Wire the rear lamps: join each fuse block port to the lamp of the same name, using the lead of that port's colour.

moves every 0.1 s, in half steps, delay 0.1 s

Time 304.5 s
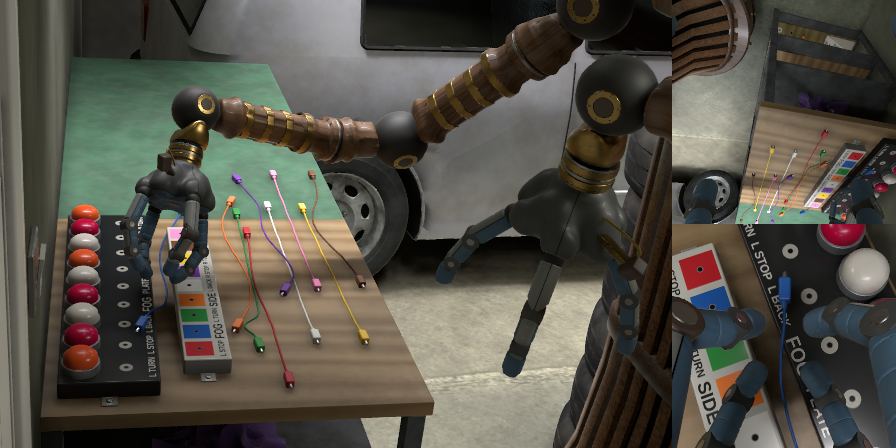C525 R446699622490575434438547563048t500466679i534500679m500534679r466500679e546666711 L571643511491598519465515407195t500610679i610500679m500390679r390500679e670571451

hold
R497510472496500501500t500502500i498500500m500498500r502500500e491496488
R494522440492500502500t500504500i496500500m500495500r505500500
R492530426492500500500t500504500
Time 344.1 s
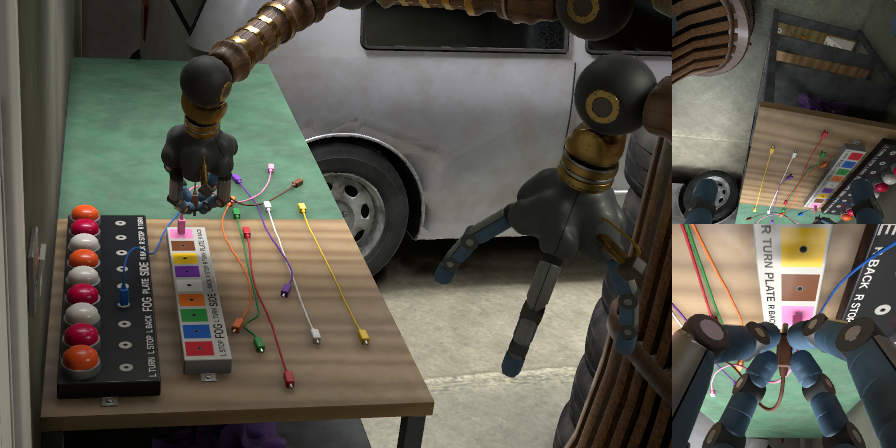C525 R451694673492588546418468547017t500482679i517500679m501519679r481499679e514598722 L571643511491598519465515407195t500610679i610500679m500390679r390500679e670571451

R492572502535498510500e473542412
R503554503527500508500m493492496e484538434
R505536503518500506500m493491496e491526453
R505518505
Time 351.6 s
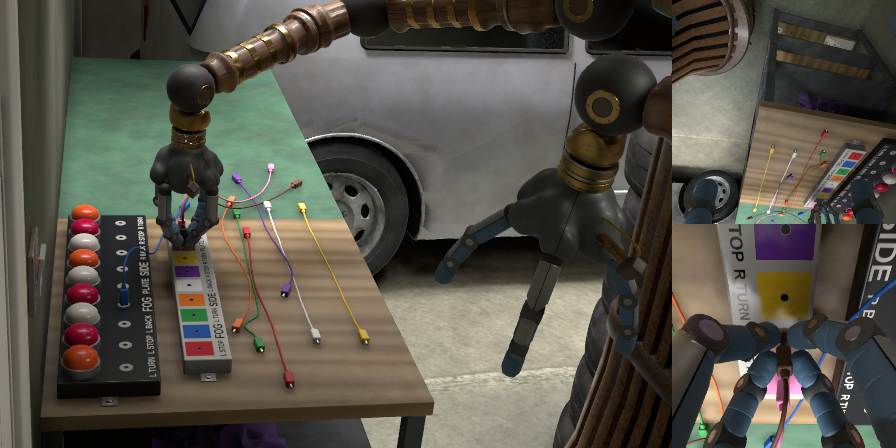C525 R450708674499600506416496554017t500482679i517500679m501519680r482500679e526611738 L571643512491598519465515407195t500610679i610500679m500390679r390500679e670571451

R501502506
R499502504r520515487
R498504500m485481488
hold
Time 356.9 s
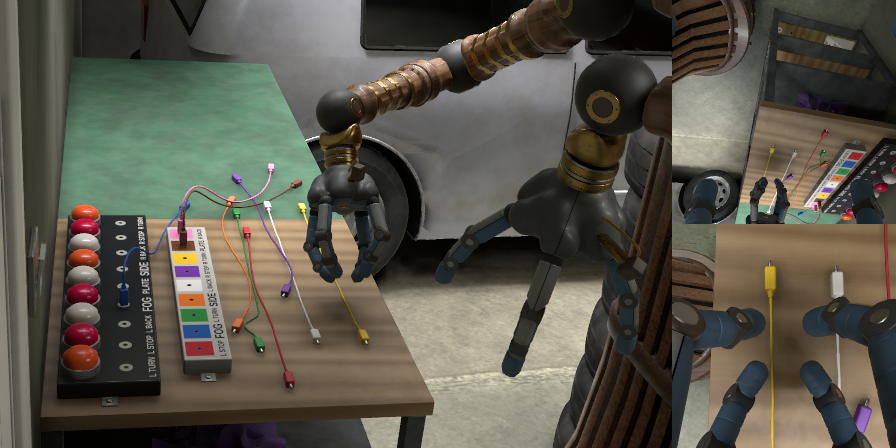C525 R526703639513577438419545539048t500466679i534500679m500534679r466500679e581645765 L571643512491598519465515407195t500610679i610500679m500390679r390500679e670571451

R514518497491500496500
R504512501
hold
hold
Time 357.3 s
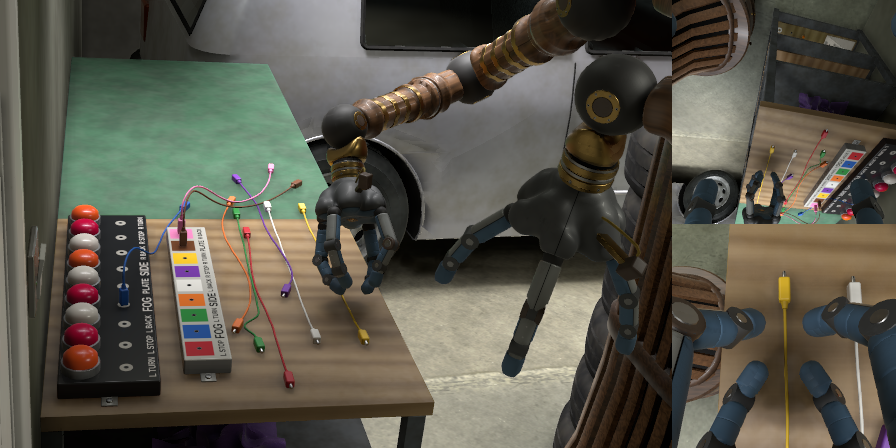C525 R528706638514574435420548537048t500466679i534500679m500534679r466500679e584648764 L571643512491598519465515407195t500610679i610500679m500390679r390500679e669571451

hold
R509510469496498501500t500503500i497500500m500497500r503500500
R516522437494498499500t500505500i495500500m500495500r505500500
R519530425494500499500t500505500i495500500m500495500r505500500
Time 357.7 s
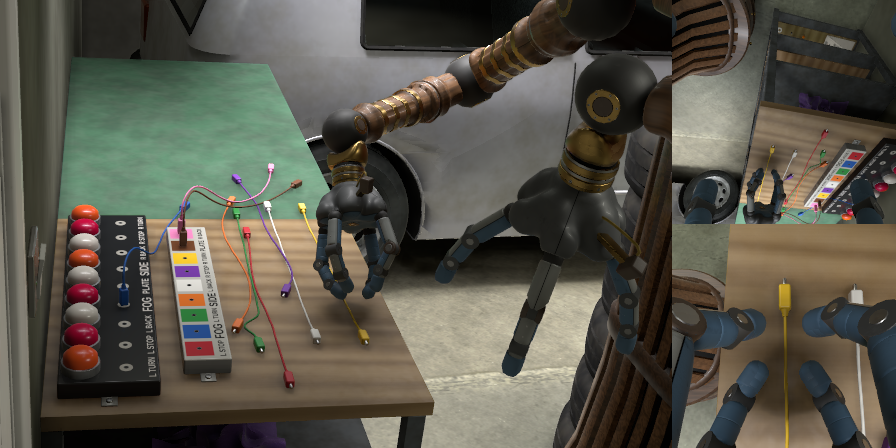C525 R529708632515573433420549535043t500469679i532500679m500532679r468500679e582652761 L571642512491598519465515407195t500610679i610500679m500390679r390500679e670571451

R517532432494500499500t500505500i495500500m500494500r505500500
R513530450t500505500i495500500m500494500r505500500
R509526469t500505500i495500500m500494500r505500500
R505520488t500505500i494500500m500494500r506500500
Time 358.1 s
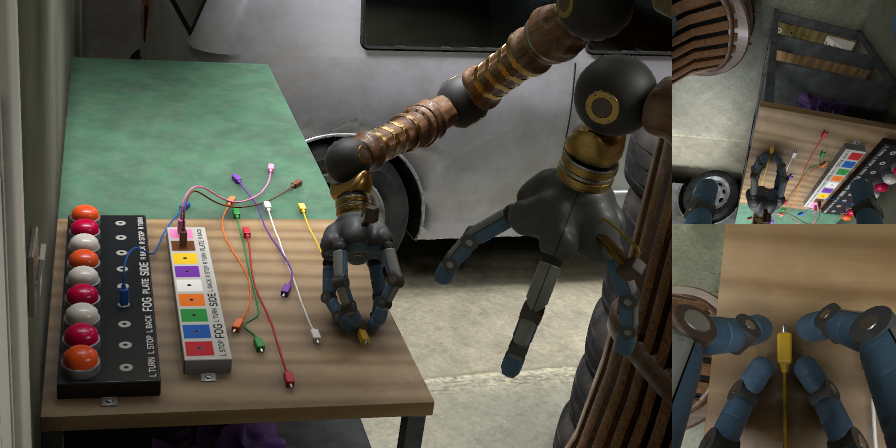C525 R531715620516571431420550533030t500475679i526500679m500525679r474500679e580659754 L571643511491598519465515407195t500610679i610500679m500390679r390500679e670571451

R503512497t500505500i494500500m500494500r506500500
R500506502t500505500i494500500m500494500r506500500
R500504502t500505500i494500500m500500499r500501500
Rt500505500i494500499m499501499
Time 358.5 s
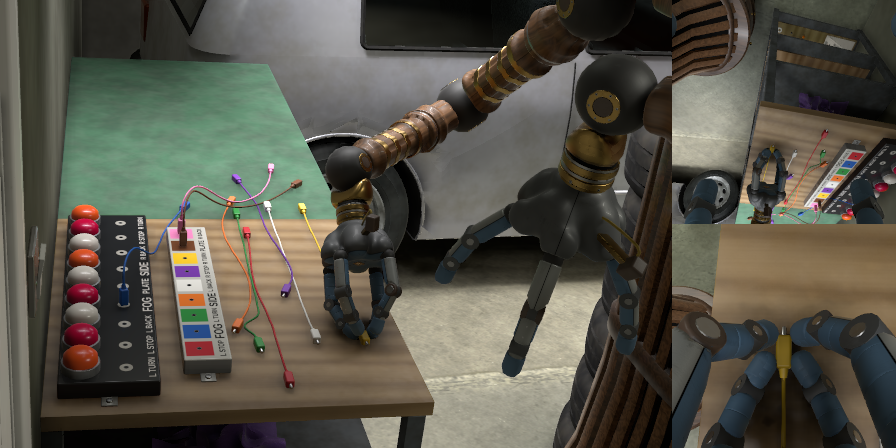C525 R532717619516571431420550533018t500481679i519500679m502520679r480498679e580660753 L571643512491598519465515407195t500610679i610500679m500390679r390500679e670571451

R502502501t500505500i494500500
Rt500505500i494500500
Rt500505500i495500500
Rt500505500i494500500
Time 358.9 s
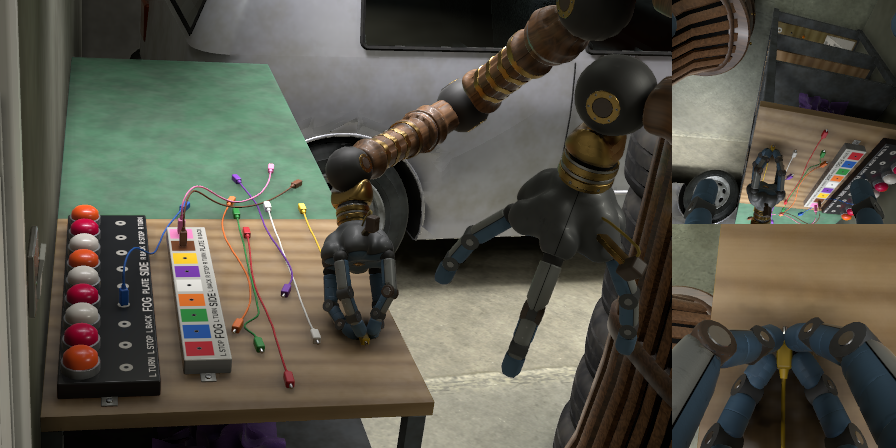C525 R532717619515571431420550533013t500487679i513500680m502520678r480498678e580660753 L571643512491598519465515407195t500610679i610500679m500390679r390500679e670571451

Rt500506499i493500499
R500498502500500502500t500494500i506499499m498497501r503502501
R498490507509500504500t500493499m498496501
R491476513520500506500m498496500r504503500
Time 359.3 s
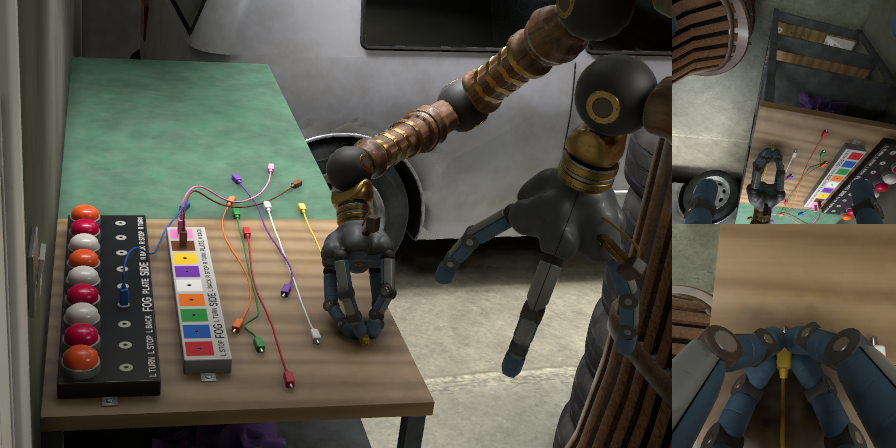C525 R532717620515572432420549534014t500487679i513501680m502520679r480498679e580660753 L571643512491598519465515407195t500610679i610500679m500390679r390500679e670571451

R474460521528500506500m497496499e428454501
R456450531532500507500i501500500m497496498r505503498e409438497
R435446538535500508500m497495498
R423446541537500510500
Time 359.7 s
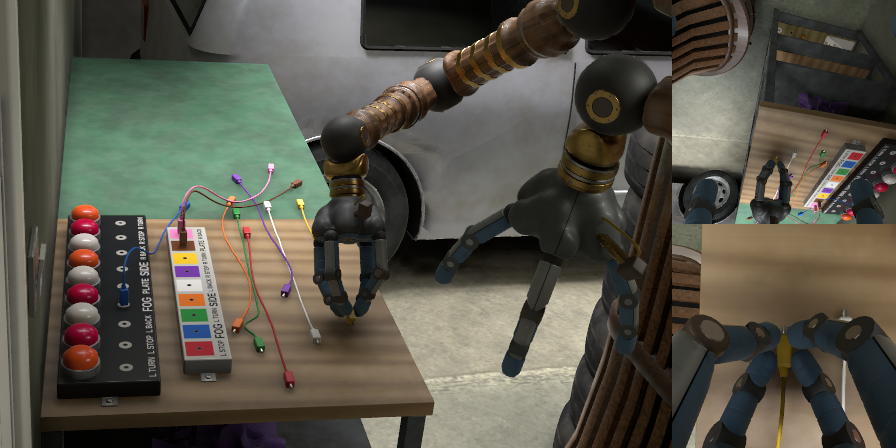C525 R522707627511587452418535545017t500483679i518500679m501520680r481499680e562647754 L571643512491598519465515407195t500610679i610500679m500390679r390500679e669571451

R418450542537500510500m496495497r505504497
R414456543535500508500m496495497e405416473
R412462544535500508500m496494497r506504497e412416468
R409466542537500508500m495494497e418420460
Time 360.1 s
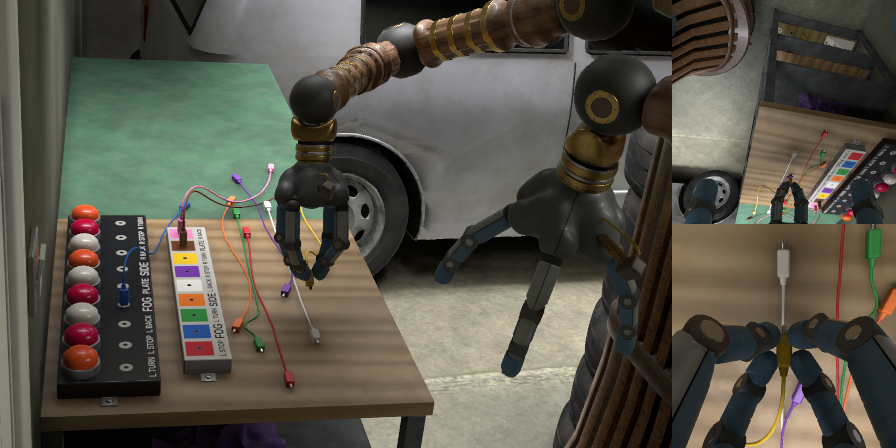C525 R503698637505597477416516552017t500483679i518500679m501519680r481499680e541629748 L571643512491598519465515407195t500610679i610500679m500390679r390500679e670571451

R409470542537502510500r506505497e425426452
R407474543537502510500e431426451
R407480543535500510500e437434445
R405488543535500508500m495493496r507505496e442444438
